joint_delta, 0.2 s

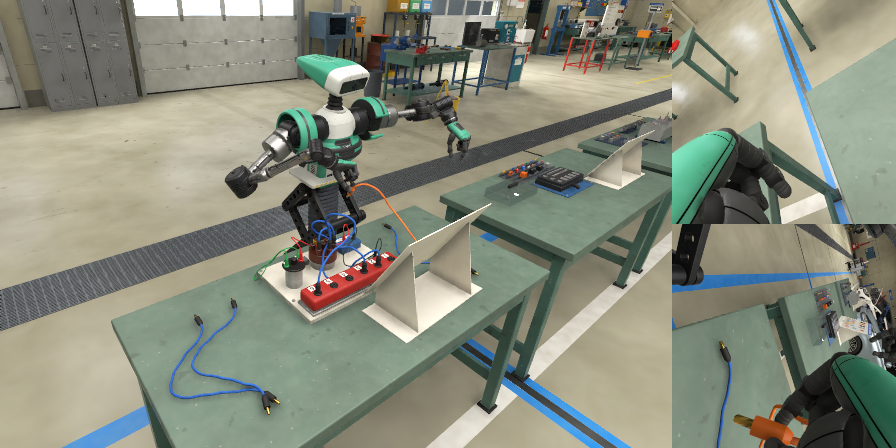R joints 8 61 11 139 106 -78 -71, 335 -166 261, 45 22 -87, -35 94 6, 2, tips 16 37 123, 16 62 125, 7 45 63, -10 43 56, -22 42 51. L joints 82 85 -56 125 74 -83 47, 445 326 326, 1 -1 -100, -99 -14 0, 16, tips 15 -25 124, 15 -68 125, 7 -44 74, -10 -40 66, -21 -39 59. Torso joints 286. Base. Camera 1407 -1172 917, -66 58 -48, 64 76 4

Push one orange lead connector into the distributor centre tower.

R379411688484524423359498t501511496i502488496m500500500r500500500l500500500 L502498501500500497500501t500500500i500500500m500500499r500500500l501499499 T499 B500500500
